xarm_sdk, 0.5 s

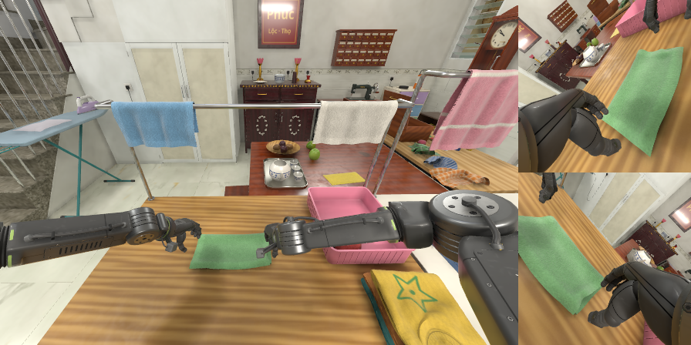R 530 -38 862, 6 2 -100, 96 26 6, 45, tips 12 11 105, 18 68 106, 4 68 105, -11 68 102, -23 69 92. L 547 224 861, 3 -3 -100, -89 45 -4, 44, tips 13 -11 104, 18 -67 105, 3 -68 105, -11 -68 102, -23 -70 92. Base. Head 0 32. Camera 144 1 1383, 85 0 -53, 0 -100 0
right.set_servo_cartesian([530.3, -38.4, 862.0, 176.3, 0.1, 104.9])
right.set_gripper_position(472)
right.move_thumb(12.4, 10.5, 104.9)
right.move_index(17.8, 67.9, 105.8)
right.move_middle(3.8, 68.0, 105.0)
right.move_ring(-10.6, 67.7, 102.3)
right.move_little(-23.3, 69.0, 92.0)
left.set_servo_cartesian([546.9, 224.0, 860.9, -177.6, -0.9, -117.1])
left.set_gripper_position(466)
left.move_thumb(12.9, -10.7, 104.1)
left.move_index(17.7, -67.3, 105.2)
left.move_middle(3.2, -67.7, 105.0)
left.move_ring(-10.7, -68.1, 102.1)
left.move_little(-22.8, -69.6, 91.8)
base.move(0.0, 0.0, 0.0)
head.move(0.0, 31.9)

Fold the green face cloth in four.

right.set_servo_cartesian([514.4, -66.4, 873.1, 169.3, 0.0, 106.8])
right.set_gripper_position(474)
right.move_thumb(12.8, 10.1, 105.0)
right.move_index(17.8, 67.8, 105.8)
right.move_middle(3.8, 68.0, 104.9)
right.move_ring(-10.4, 68.5, 102.4)
right.move_little(-23.3, 69.2, 92.0)
left.set_servo_cartesian([556.6, 239.0, 867.5, -172.2, 0.0, -136.8])
left.set_gripper_position(472)
left.move_thumb(12.8, -10.7, 104.1)
left.move_index(17.8, -67.1, 105.1)
left.move_middle(3.2, -67.8, 104.9)
left.move_ring(-10.7, -67.8, 101.6)
left.move_little(-22.7, -69.8, 91.8)
base.move(0.1, -0.2, 0.0)
head.move(0.0, 32.0)
